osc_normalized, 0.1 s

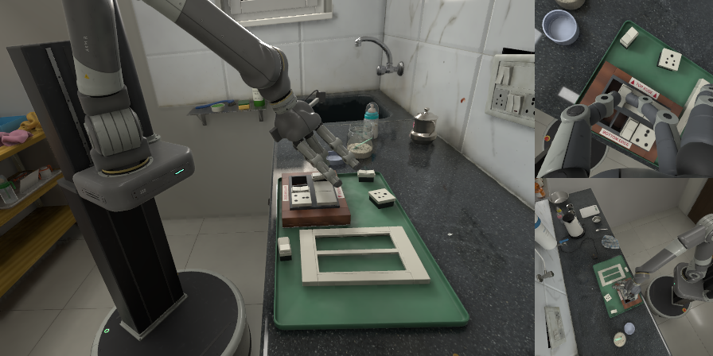R 532 252 99, 27 34 -90, 87 -49 8, 7, tips 0 -17 176, 30 123 159, 0 13 178, -30 125 157. Base. Camera 864 -397 444, -54 70 -46, 82 57 -9

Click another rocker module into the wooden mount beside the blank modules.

[0.008, -0.001, 0.000, 0.022, -0.002, 0.111, 1.00, 0.000, 0.006, -0.002, 0.000, 0.000, 0.000, 0.000, 0.000, 0.000, 0.000, 0.000, 0.000, 0.000, 0.000, 0.000]
